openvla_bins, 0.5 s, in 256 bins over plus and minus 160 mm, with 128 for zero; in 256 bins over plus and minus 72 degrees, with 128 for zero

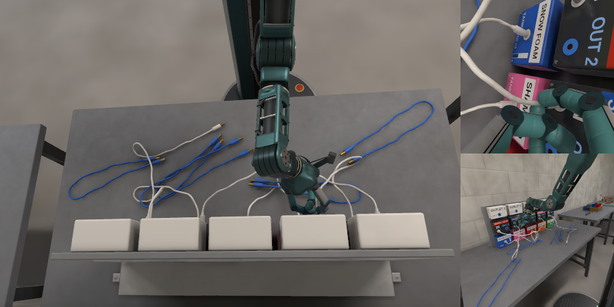R 225 143 858, 49 75 44, -33 63 -70, 16, tips 0 29 107, 8 5 146, -9 5 146. Base. Camera 1799, -11 -32 -94

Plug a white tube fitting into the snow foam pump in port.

128 128 128 128 128 128 59 128 128 128 154 143 147 102 143 147 127 128 128
